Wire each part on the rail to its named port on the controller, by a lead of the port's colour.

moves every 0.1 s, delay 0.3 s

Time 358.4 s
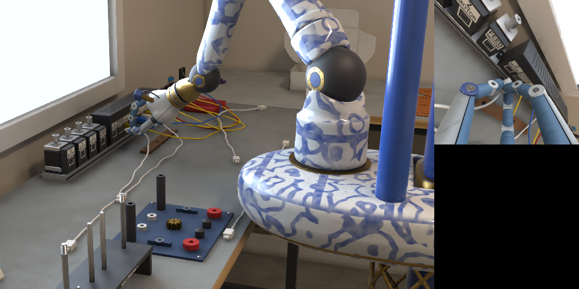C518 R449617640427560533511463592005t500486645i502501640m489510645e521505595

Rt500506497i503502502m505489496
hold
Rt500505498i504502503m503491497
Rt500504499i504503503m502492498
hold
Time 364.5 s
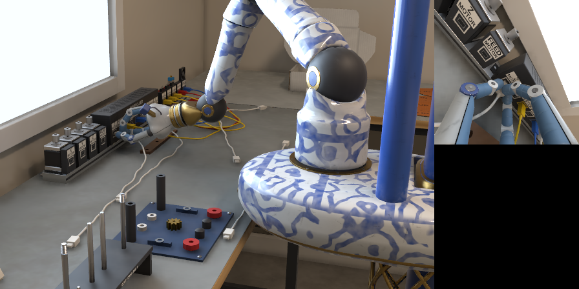C518 R441620641409533526509454588004t500485645i500500637m488508645e523523611

R496499501493500502500
R496500501495500501500
R496501501
hold
hold
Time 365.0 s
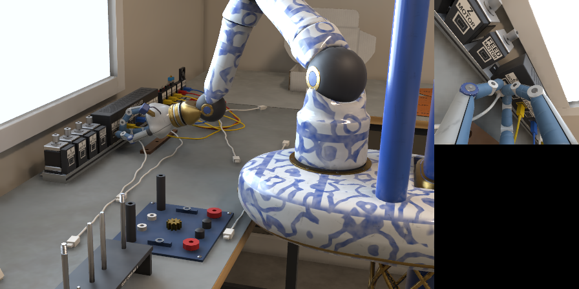C518 R441619642409532525510458590005t500485645i499499637m487508645e525523612

R495503501497500501500
R495505502494500502500
R494502502497500501500
R493497501502500500500t501513493i498499499m509486493
R493497500507500499500t501513493i499500500
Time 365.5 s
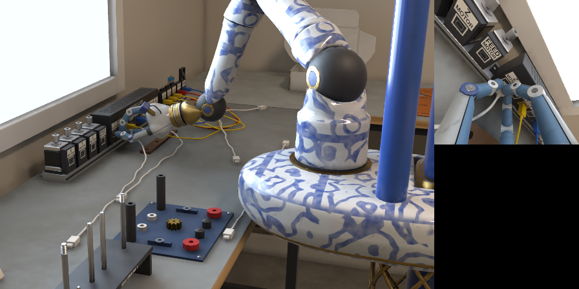C518 R441620642409533524510462592004t500485645i500499637m488508645e525524612

R493501500510500498500
R494504500511500497500
R494505500510500497500
R494500500504500499500
R495496501498500500500t501512495i499498499m511485493
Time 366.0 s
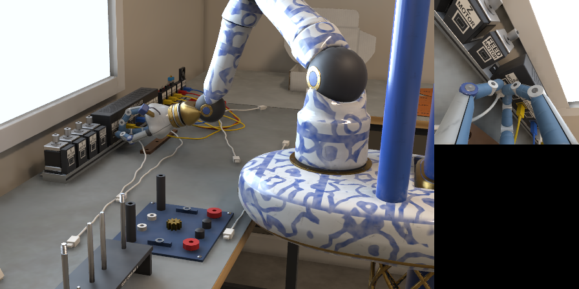C518 R441620642409532527509452587004t500486644i500500638m487508645e523523611

R495497502495500501500
R496500502494500502500
R496501501495500502500
hold
hold
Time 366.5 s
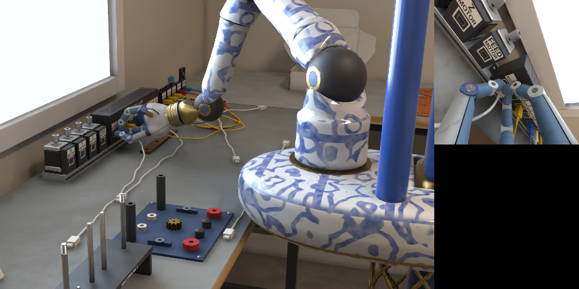C518 R440619642410533527509453588004t500486645i500500638m487508646e523523611

R494503501
R493505501
R492502501
R492500502
R492502502t501512494i498498498
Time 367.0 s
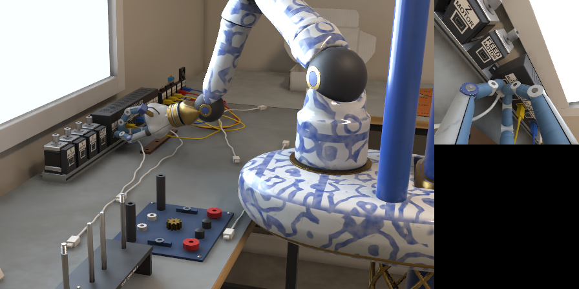C518 R440620642409533526510456589004t500486645i500499638m488509646e524523611

R493504502
R493503501
R493500501i499500500m516489489
hold
R494501502500499499500
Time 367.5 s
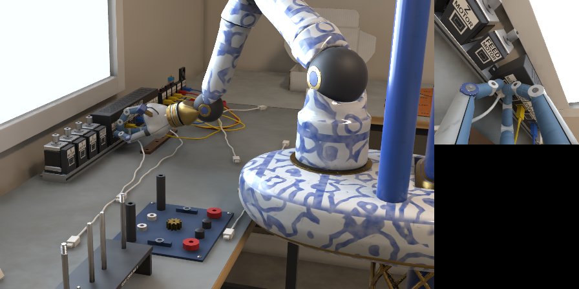C518 R440620642409532526510456589004t500486645i500500637m488509646e524524612

R496501501499499494500
R498500500497500489500t500511495i498498499m514487491
R499499500496500485500
R500499500496500484500
R501500500497500489500
